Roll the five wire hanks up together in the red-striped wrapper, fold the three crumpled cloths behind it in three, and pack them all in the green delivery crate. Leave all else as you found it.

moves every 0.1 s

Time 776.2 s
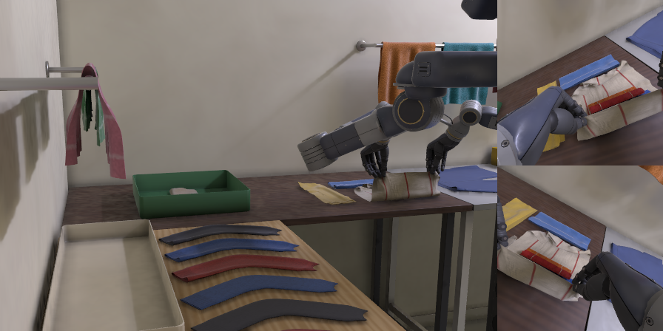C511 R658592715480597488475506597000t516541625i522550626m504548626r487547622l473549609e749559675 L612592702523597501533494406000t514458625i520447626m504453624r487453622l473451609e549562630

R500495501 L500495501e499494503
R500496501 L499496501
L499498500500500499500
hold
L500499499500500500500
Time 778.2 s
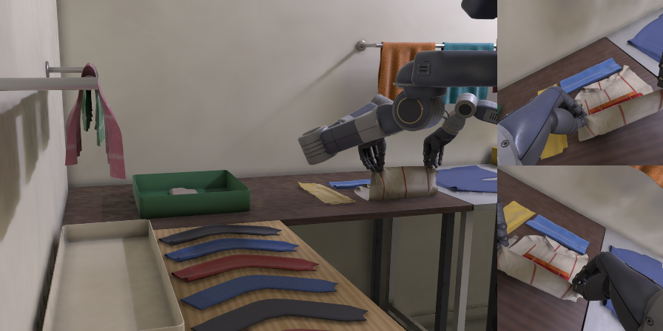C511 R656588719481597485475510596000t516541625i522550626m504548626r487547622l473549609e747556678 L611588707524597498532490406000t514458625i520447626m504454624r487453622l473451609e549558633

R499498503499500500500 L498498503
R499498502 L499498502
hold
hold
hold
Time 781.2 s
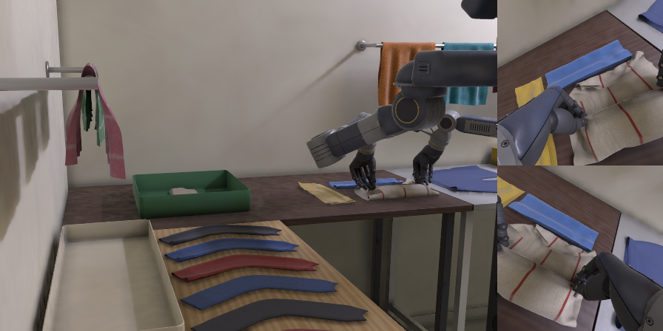C511 R653606731485594469475527593000t516541625i522550626m504548626r487547622l473549609e736560682 L608606719529594482531473409000t514458625i520447626m504454624r487453622l473451609e556562639

R501505497499500500500 L500505497
R501505497 L501505497499500500500
R501504497499500500500 L501505497e499499500
R501504497e500499501 L501505496i500515494
R501504497 L501505496499500500500
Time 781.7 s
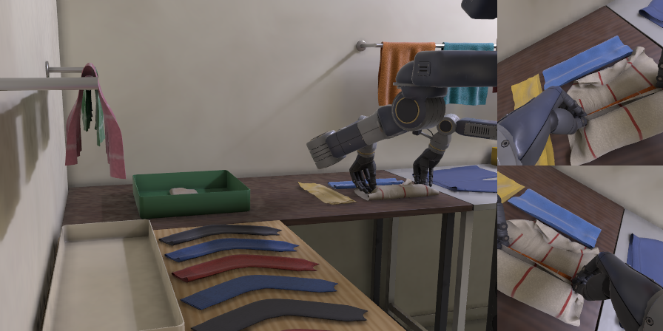C511 R653609730485593467475529592000t516541625i522550626m504548626r487547622l473549609e736561682 L608609718530593481531472409000t514458625i520447626m504454624r487453622l473451609e556562638

R501503498
L501504497t502482493i499514495
Lt501488496i499511496m500500499
R500501498 Lt501491497i499510497m500499500
Lt501489496
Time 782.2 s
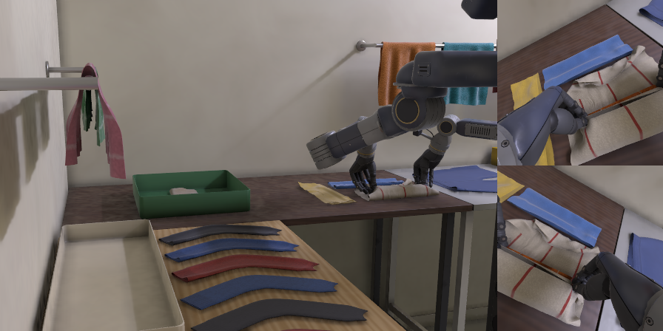C511 R654610730485593467475529593000t516541625i522550626m504548626r487547622l473549609e736561682 L608609718530593481531471409000t515459625i521448626m504453624r487453622l473451609e556563638

Lt501487495i499509496
Lt501486495i499510496m500501500
L501503498t501490497i499508497m500500501
R500498500 L500500499
R500495502 L500497501
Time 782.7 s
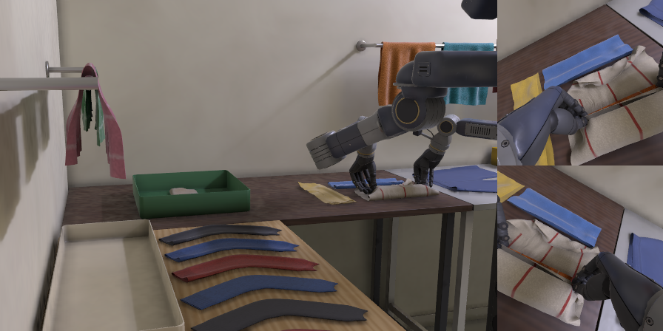C511 R654610730485593467475529593000t516541625i522550626m504548626r487547622l473549609e736560682 L608609718530593480531471410000t515459625i522447626m504452625r487453622l473451609e556563638

R499493503 L499494502i499509497m500500499
R500492503 L498492503t501489496i499510497
R500495503 L498495503t501490497
R499499504499500499500 L498498503i498509497
R499501504 L498500504499500500500
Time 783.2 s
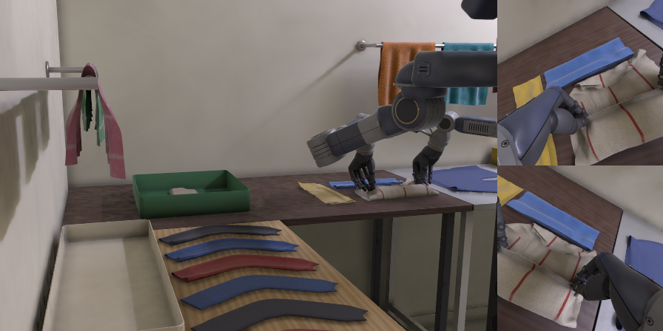C511 R653607732486593466475530592000t516541625i522550626m504548626r487547622l473549609e735559683 L607607720530593480531471410000t515459625i522448626m504452624r487453622l473451609e556561640

R499501504 L499501504
R499501503 L499501504
R500501503499500500500 L498501503500500499500
R500502502 L499502502499500499500
R500503502 L499503501
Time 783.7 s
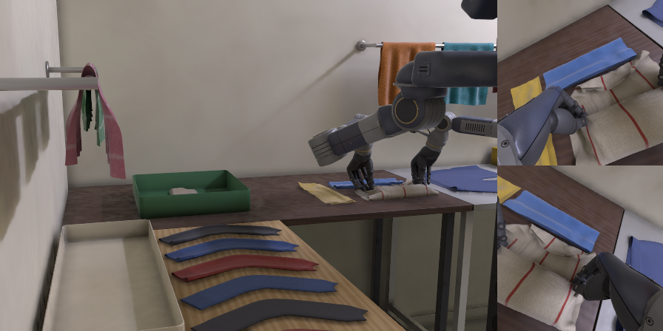C511 R653608734486593465475531592000t516541625i522550626m504548626r487547622l473549609e733559684 L606608722531593478531469410000t515459625i522448626m504452624r487453622l473451609e558561641

R500503501 L499503501
R500503501499501500500 L500504501
R500504501 L500504500499500500500t501488496i499509497m500501500
R500503501 L499503500t501490496
R500502500 L499502500
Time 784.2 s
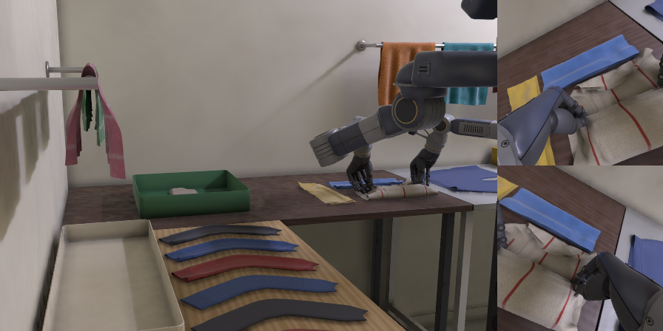C511 R652610735486592464476532592000t516541625i522550626m504548626r487547622l473549609e732559684 L606610723531592477531467411000t515459625i522448626m504452624r487453622l473451609e559561642

hold
hold
L500499499t501489497
R501500499500499499500
R501500498503499499500 L500500498503500502500
R501500497507499499500 L500500497506501505500
